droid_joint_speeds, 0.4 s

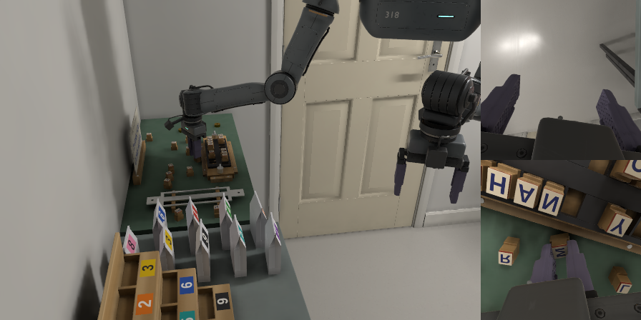R joints 13 16 84 67 61 -77 71, 92 -686 36, 0 0 -100, 59 81 0, 17. L joints 34 -14 -17 78 -3 -115 25, 565 29 291, 0 0 -100, 0 -100 0, 94. Torso joints 669. Base. Camera 1365 -96 773, -83 -27 -48, -30 95 -2

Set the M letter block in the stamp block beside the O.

[-0.32, 0.02, -0.44, 0.26, 0.41, -0.52, -0.04, 0.91, 0.00, 0.00, 0.00, 0.00, 0.00, 0.00, 0.00, 0.00, 0.001, 0.000, 0.000, 0.000]
